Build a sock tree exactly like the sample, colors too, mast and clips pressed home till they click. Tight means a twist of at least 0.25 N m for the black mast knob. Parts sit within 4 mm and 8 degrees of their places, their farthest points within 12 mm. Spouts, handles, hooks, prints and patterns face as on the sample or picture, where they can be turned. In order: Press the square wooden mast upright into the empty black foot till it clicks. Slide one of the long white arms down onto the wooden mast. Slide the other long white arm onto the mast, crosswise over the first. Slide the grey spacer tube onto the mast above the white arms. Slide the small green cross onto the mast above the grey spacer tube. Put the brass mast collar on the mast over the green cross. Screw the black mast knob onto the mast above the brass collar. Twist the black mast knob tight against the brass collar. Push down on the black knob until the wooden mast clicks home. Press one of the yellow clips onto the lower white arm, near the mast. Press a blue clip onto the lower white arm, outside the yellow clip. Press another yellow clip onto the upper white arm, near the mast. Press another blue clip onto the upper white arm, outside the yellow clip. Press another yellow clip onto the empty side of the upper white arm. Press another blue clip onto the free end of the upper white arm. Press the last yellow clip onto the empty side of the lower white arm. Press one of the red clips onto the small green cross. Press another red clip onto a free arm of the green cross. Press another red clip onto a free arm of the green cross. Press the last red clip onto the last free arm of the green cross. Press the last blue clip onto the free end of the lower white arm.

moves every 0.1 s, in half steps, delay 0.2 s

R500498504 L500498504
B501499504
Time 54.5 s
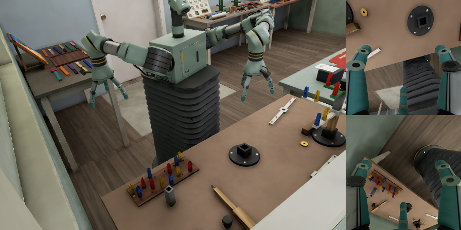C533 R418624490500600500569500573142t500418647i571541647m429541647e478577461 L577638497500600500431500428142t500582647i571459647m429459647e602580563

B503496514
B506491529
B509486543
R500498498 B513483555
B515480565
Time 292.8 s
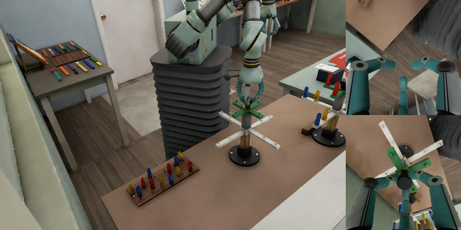C533 R563630464500600500546500589028t500480645i524506646m486515645e564522515 L611602576500600500406500467038t500527632i523487632m477487632e625546645

R494498503500512500500
Rt501523487i461497479m519468479
hold
Rt501524487i461499479m519467478
Rt501518491i468497485m518475484
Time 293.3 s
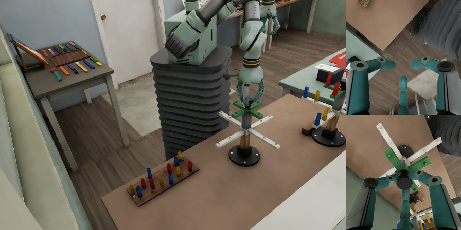C533 R563630464500600500552500586028t500479646i523506645m485515645e563522514 L611602577500600500406500467038t500527632i523487632m477487632e625546645

R496496502t500506498i490498497m507492497
Rt500499500i501500500m500501500
R496494502t500498500i502501500m499501500
R496492502t500497500i502502500m497501500
R496480500t500497500i503503500m497501500e488488499
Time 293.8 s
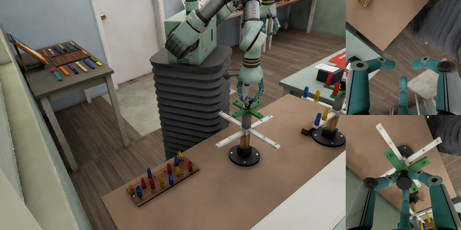C533 R563630464500600500552500585031t500477646i525506646m484517646e563522515 L611602577500600500406500467038t500527632i523487632m477487632e625546645

R496466500t500490500i506507501m488502500e474474501
R496460498i504508500m489501500e468470502
R496462500i503507500m491500500e474476505
R498476500i501504500
Rm498499500
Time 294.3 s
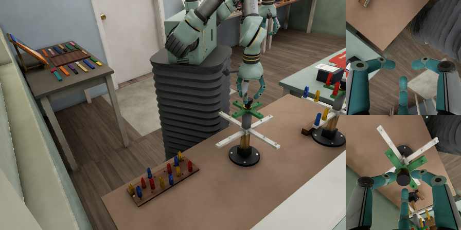C533 R563625464500600500553500585049t500467646i529514646m473518646e558517516 L611602577500600500406500467038t500527632i523487632m477487632e625546645

hold
R498498498i500501500
hold
hold
hold
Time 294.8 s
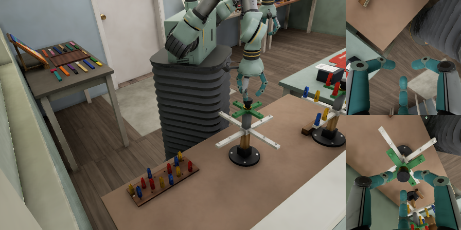C533 R563622464500600500553500585052t500466646i530517646m470517646e557516516 L611602577500600500406500467038t500527632i523487632m477487632e625546645

R508472497e495494509
R519446494e484486516
R535414490e472478523
R539398488e472478523
R543388487e472478517
R541390485e477482511
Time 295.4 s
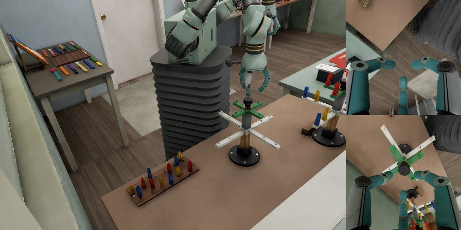C533 R567613463500600500553500585052t500466646i530517646m470517646e553512520 L611602577500600500406500467038t500527632i523487632m477487632e625546645

R537404488e482488504
R531420488
R523440491
R513458494
R506478497
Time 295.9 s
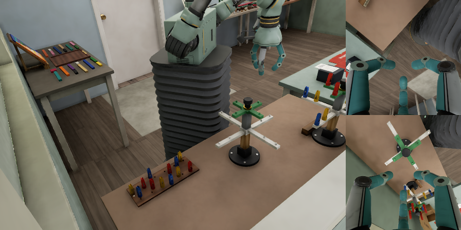C533 R575594461500600500553500585053t500466646i530517646m470517646e549509522 L611602577500600500406500467038t500527632i523487632m477487632e625546645

hold
hold
hold
hold
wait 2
R496500500
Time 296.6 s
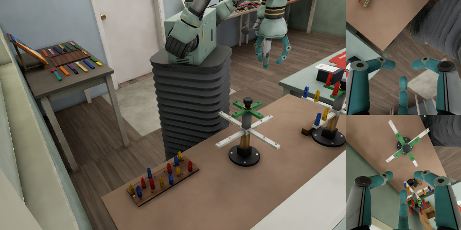C533 R577589460500600500553500585053t500466646i530517646m470517646e548509521 L611602577500600500406500467038t500527632i523487632m477487632e625546645

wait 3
R475520495500504500500t500503500i497498500m503498500
R452542489500508500500t500504500i496498500m504498500
R428568484500514498500m504498500
R413580482500516498500t500504500i496498500m504498500e500502464
R405590480500518500500t500501500e499502452
R403592481500518500500t500510497i487493495m512493495
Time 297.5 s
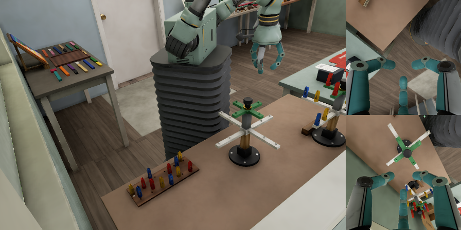C533 R571595459500600500557500582045t500469646i527515646m473516646e549509520 L611602577500600500406500467038t500527632i523487632m477487632e625546645

R403592481500518500500t500502500i497498499m503498499e509514435
R403592481500518500500t500510497i488493495m513493495e514522428
R403590481498518500500t500497502i505503503m495503503e507524417
R403592483498520502500e489522401
R403592483498518500500e469522387
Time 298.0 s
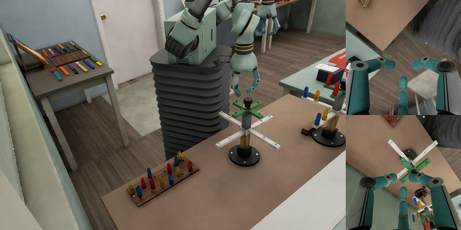C533 R552615454501600501567499574028t500476645i518510644m482511644e548510508 L611602577500600500406500467038t500527632i523487632m477487632e625546645

R403592483500518500500e449524373
R403592481500518500500e430530365
R403590481500518500500e408536361
R403590481498518500500e384544360
R403590481498518502500e360554365
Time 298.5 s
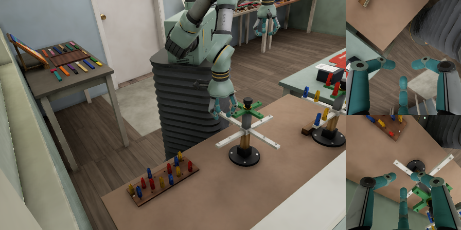C533 R531635450501600501577499564037t500473647i523513647m477514647e540515482 L611602577500600500406500467038t500527632i523487632m477487632e625546645

R403590483498518502500
R405592482500520502500
R406592484500520500500
R406592484500518500500
R410590486498518500500
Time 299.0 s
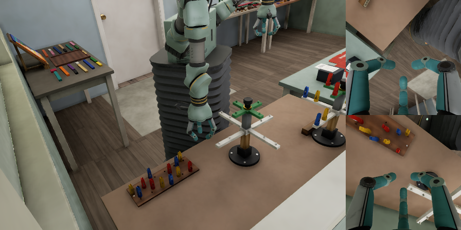C533 R511655445501600500585499553038t500473647i523513647m477514647e509526454 L611602576500600500406500467038t500527632i523487632m477487632e625546645

R412588484498516500500
R422578487498516502500
R434566489498512502500
R457550495498508500500
R476536499500506500500
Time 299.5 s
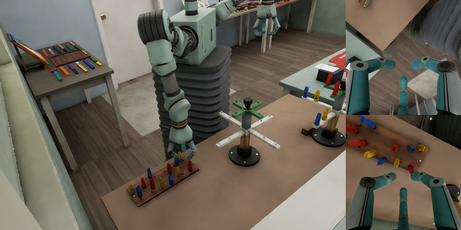C533 R492675441501600501591499541038t500473647i523513647m477514647e480547442 L611602576500600500406500467038t500527632i523487632m477487632e625546645

R490518501
hold
hold
R498498504
hold
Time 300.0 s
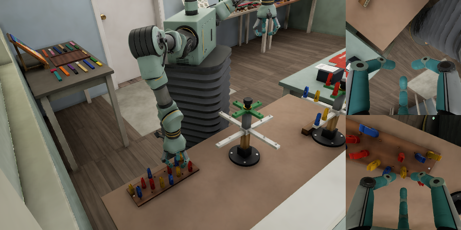C533 R486683440500600501593499537038t500473647i523513647m477514647e474555440 L611602576500600500406500467038t500527632i523487632m477487632e625546645

hold
hold
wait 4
R500494504
hold
hold
